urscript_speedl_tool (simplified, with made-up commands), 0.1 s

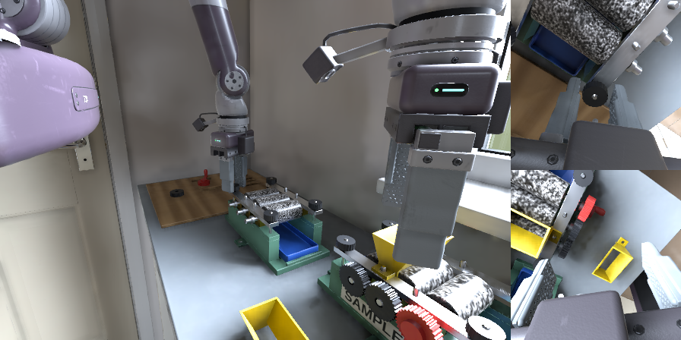R 135 105 207, 0 100 0, -36 0 -93, 94. L -49 198 556, -1 100 1, -58 0 -82, 34. Base. Camera 304, 0 28 96, 100 0 0

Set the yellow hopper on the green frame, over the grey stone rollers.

right: speedl(in_tool([-0.098, 0.005, 0.090, -0.01, -0.01, -0.65]), a=5)
right: rq_move(0)
left: speedl(in_tool([0.001, 0.001, -0.028, 0.00, 0.00, 0.00]), a=5)
left: rq_move(164)
set_base([0.000, 0.000, 0.00])
